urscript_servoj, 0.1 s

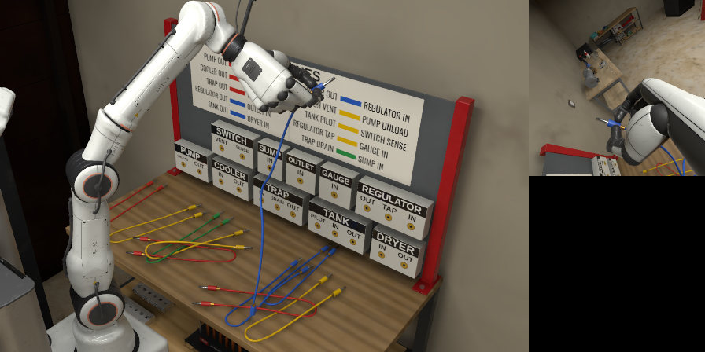R joints 25 0 47 -69 104 83, 483 -349 739, 78 -39 -49, -56 -79 -27, 0, tips 25 51 154, 26 79 157, 9 64 89, -14 61 79, -31 60 72. Torso joints 438. Base. Camera -509 -989 1251, 66 53 -53, 62 -78 0
servoj([0.4372, 0.0084, 0.8242, -1.1956, 1.8167, 1.4552])
rq_move(255)
set_thumb([0.025, 0.051, 0.154])
set_index([0.026, 0.079, 0.157])
set_middle([0.009, 0.064, 0.089])
set_ring([-0.014, 0.061, 0.079])
set_little([-0.031, 0.060, 0.072])
set_torso([0.438])
set_base([0.000, 0.000, 0.0000])

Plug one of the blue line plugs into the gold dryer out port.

servoj([0.4374, 0.0094, 0.8222, -1.1962, 1.8190, 1.4530])
rq_move(254)
set_thumb([0.027, 0.065, 0.147])
set_index([0.028, 0.065, 0.149])
set_middle([0.009, 0.065, 0.088])
set_ring([-0.014, 0.061, 0.080])
set_base([0.000, 0.000, -0.0004])
